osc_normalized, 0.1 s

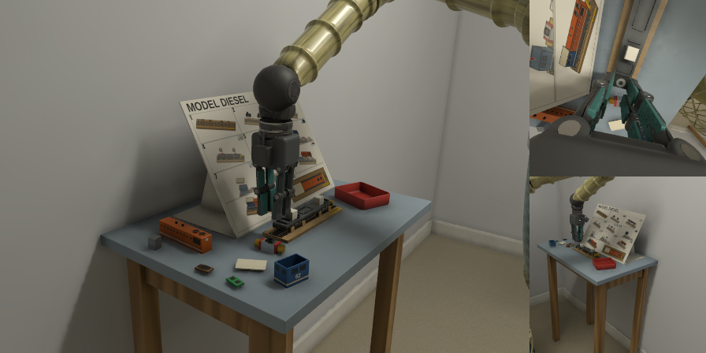R 603 -149 73, 0 0 -100, -98 21 0, 23. Camera 269 616 395, 40 -86 -30, -90 -43 1

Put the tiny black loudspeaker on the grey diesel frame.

[-0.012, -0.025, -0.018, 0.000, 0.000, 0.000, 0.77]
